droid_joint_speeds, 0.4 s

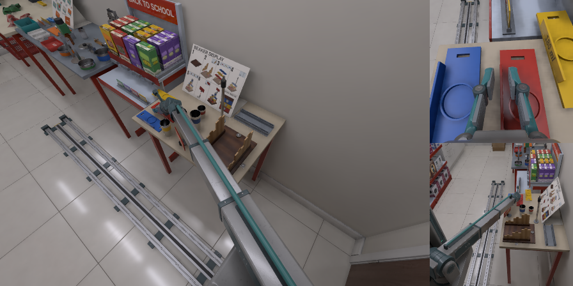R joints -66 79 240 247 36 -34 134, 432 1029 830, 0 80 -60, 100 0 0, 22. Torso joints 658. Base. Camera 11 216 1638, 45 37 -81, 64 -77 0

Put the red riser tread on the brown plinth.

[0.00, 0.00, 0.001, 0.001, -0.02, 0.02, 0.03, 1.00, 0.000, 0.000, 0.000, 0.000]
